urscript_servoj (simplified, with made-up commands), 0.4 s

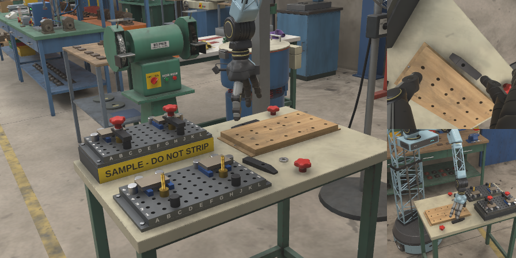R joints -5 72 -16 82 30 32 45, 784 -73 86, -3 1 -100, 31 -95 -2, 131, tips 0 -78 176, 30 124 157, 0 76 179, -30 124 157. Torso joints 841. Camera -29 1169 570, 60 -72 -35, -78 -63 -6
servoj([-0.0813, 1.2543, -0.2756, 1.4311, 0.5211, 0.5617, 0.7884])
rq_move(35)
set_thumb([0.000, -0.078, 0.176])
set_index([0.030, 0.124, 0.157])
set_middle([0.000, 0.076, 0.179])
set_ring([-0.030, 0.124, 0.157])
set_torso([0.841])

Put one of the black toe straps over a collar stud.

servoj([-0.0815, 1.2830, -0.3093, 1.3905, 0.5698, 0.6019, 0.9172])
rq_move(28)
set_thumb([0.000, -0.081, 0.176])
set_index([0.030, 0.124, 0.158])
set_middle([0.000, 0.078, 0.179])
set_ring([-0.030, 0.125, 0.157])
